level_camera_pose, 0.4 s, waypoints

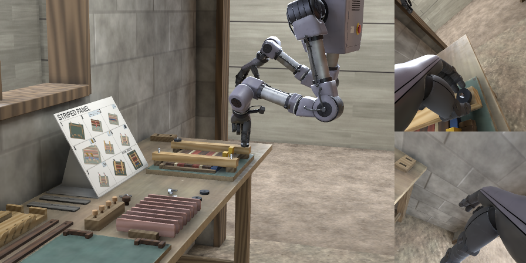R 249 360 2855, 0 100 0, -88 0 47, 96, tips 15 -12 123, 26 105 124, 5 106 125, -16 106 122, -40 102 103. L 191 515 2303, -1 100 1, -14 1 -99, 29, tips 15 -25 124, 23 -70 125, 5 -69 125, -12 -43 56, -28 -40 51. Base. Camera 597, 0 20 98, 100 -1 0
R562590964500600500412500547096t500500500i500500500m500500500r500500500l500500500 L548629826499600501486501401029t500500500i500500500m500500500r500500500l500500500 B500500500

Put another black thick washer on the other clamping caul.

L548627826499600501486501401041t500506500i500495500m500494499r500502509l500503508
